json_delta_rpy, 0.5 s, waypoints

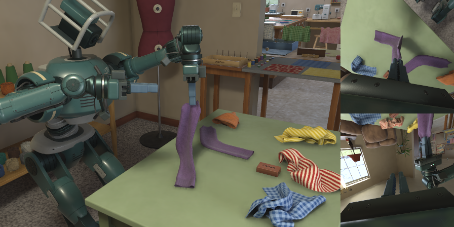R 521 -174 1111, 75 66 -8, -66 74 -10, 10. L 541 15 1022, 10 -9 -99, -43 89 -13, 2. Base. Camera 1036 -873 1362, -51 78 -35, 84 54 -2

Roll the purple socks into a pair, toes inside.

{"right": {"position": {"x": -0.1, "y": -0.2, "z": -0.1}}, "left": {"position": {"x": 14.8, "y": 78.2, "z": 37.0}, "rotation": {"roll": -0.2, "pitch": 0.1, "yaw": 2.1}, "grip": 0.04}}
